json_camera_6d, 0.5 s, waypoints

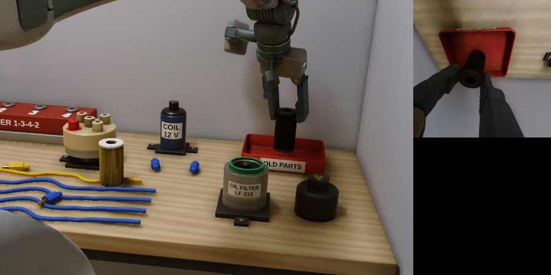R 148 -54 1148, 12 78 62, -89 -19 41, 43. Camera 429, 4 -94 -33
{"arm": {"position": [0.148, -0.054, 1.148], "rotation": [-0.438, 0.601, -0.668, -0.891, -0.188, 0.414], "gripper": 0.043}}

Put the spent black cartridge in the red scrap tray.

{"arm": {"position": [0.147, -0.027, 1.158], "rotation": [-0.438, 0.602, -0.667, -0.891, -0.188, 0.414], "gripper": 0.066}}
